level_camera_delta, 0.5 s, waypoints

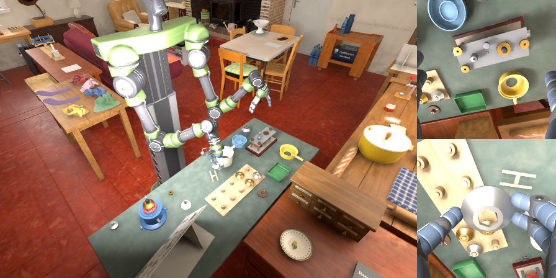R 18 907 819, 0 100 1, -47 0 88, 51, tips 0 -34 145, 12 34 146, -12 34 147. L 326 809 1228, 0 100 0, 91 0 41, 126, tips 0 75 145, 12 -74 147, -12 -74 147. Base. Camera 1875, -2 66 75, 100 3 0

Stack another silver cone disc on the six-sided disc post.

R321440397500565501485t500504499i500496499m500496499 L500500500500500500500 B500500500
